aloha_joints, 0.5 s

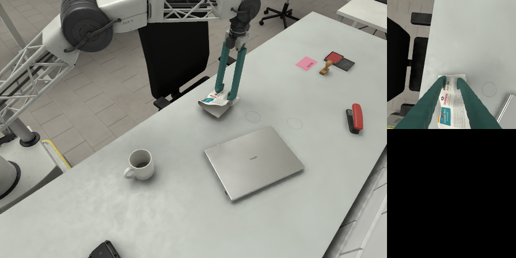R joints -67 52 45 0 83 -25, 491 1013 776, 0 0 -100, 100 3 0, 48. Torso joints 185. Camera 943 306 1535, -41 45 -79, 70 71 4
[-1.169, 0.910, 0.783, -0.001, 1.452, -0.430, 0.25, 0.185]

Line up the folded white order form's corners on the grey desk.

[-1.145, 0.913, 0.781, -0.003, 1.447, -0.123, 0.24, 0.184]
